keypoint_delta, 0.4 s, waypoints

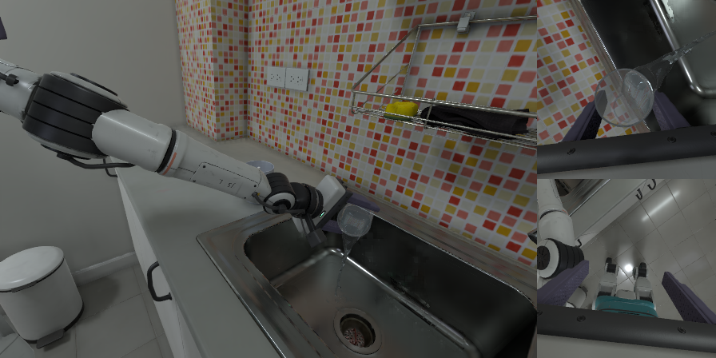R -221 -18 140, 0 100 0, -14 0 -99, 128. L 239 323 481, 83 42 36, -47 88 6, 69. Camera 537, 2 43 90, 100 -5 0

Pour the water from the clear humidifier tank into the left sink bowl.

R500499500 L487502494540446506511466439
